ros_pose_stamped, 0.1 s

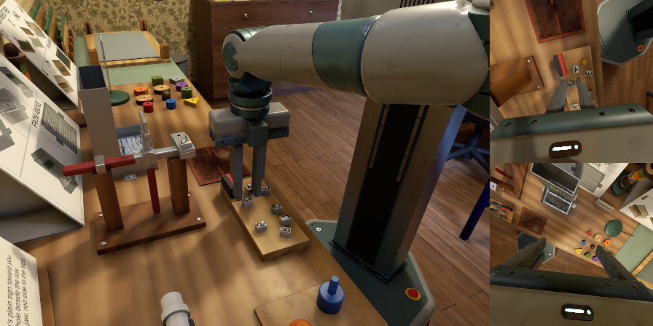R 444 -444 347, 0 0 -100, 0 -100 0, 128. L 492 -23 51, 0 0 -100, -93 37 0, 26. Base. Camera 843 357 452, -56 -62 -55, -75 66 3
right_pose: {position: {x: 0.4435, y: -0.4440, z: 0.3470}, orientation: {x: -1.000, y: 0.000, z: 0.001, w: 0.001}}
right_gripper: {position: 0.1280}
left_pose: {position: {x: 0.4917, y: -0.0231, z: 0.0513}, orientation: {x: 0.561, y: -0.828, z: -0.002, w: 0.000}}
left_gripper: {position: 0.0258}
base: {forward: 0.0000, left: 0.0000, turn_left: 0.000}

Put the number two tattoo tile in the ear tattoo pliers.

right_pose: {position: {x: 0.4437, y: -0.4441, z: 0.3469}, orientation: {x: -1.000, y: 0.000, z: 0.001, w: 0.002}}
left_pose: {position: {x: 0.4917, y: -0.0236, z: 0.0384}, orientation: {x: 0.561, y: -0.828, z: -0.001, w: 0.000}}
base: {forward: 0.0001, left: -0.0002, turn_left: 0.000}
